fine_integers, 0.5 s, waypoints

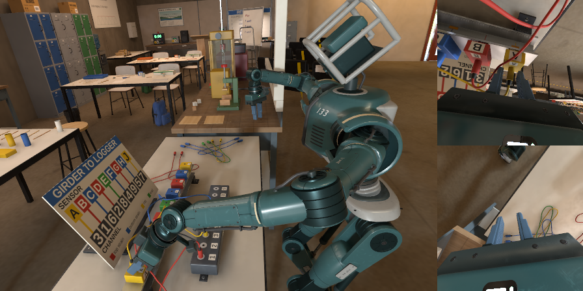R 318 -410 220, -9 6 -99, 64 77 -1, 29. L 638 436 122, 65 0 -76, 0 100 0, 29. Base. Camera 334 893 672, 13 -90 -42, -99 -12 -6
31820,-40950,21953,-10406,-28552,-392,2864,63844,43588,12196,40,24397,-7,2863,0,0,0

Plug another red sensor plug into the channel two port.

31813,-40951,21922,-10406,-28548,-392,2864,60736,43633,18584,-25,24484,16,2864,-7,4,0
